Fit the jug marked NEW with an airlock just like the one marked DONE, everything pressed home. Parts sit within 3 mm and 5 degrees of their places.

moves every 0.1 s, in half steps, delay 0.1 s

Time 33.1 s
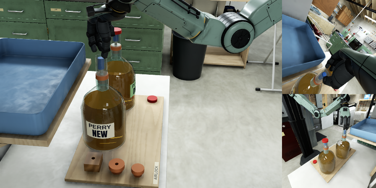C532 R469602483497600506448493585030t520532649i531581650m508581649r487550574e566583475

Rr500499505
Rr500499503
hold
hold
R505490504t500497500i500503500m500503501
R515484512t500493500i500507500m500507501
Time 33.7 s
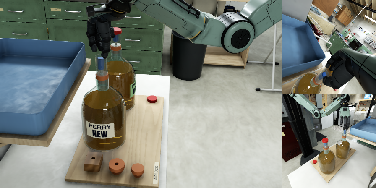C532 R469602483497600506448493585031t520531649i531581650m508581649r487548579e567583475

R539502528499502498500t500490500i500510500m500510500
R559528546t500489500i500510500m500511500
R570548555499500498500i500507500
R571558557498500497500
R569562558
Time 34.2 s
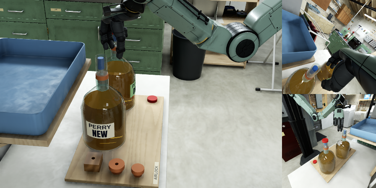C532 R483608493497600505448494585057t519518649i531594650m508595650r487548579e578598482

R566564560
R563568560499500498500
R559570560498500497500
R554572560
R551574563499500498500
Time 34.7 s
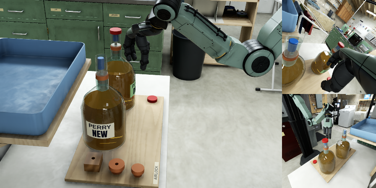C532 R500626510499600503448497585058t519517649i531595650m508595650r487548579e597612491

R546576563497502499500
R542578563
R537580567
R532580567500500500500
R525582567498500501500
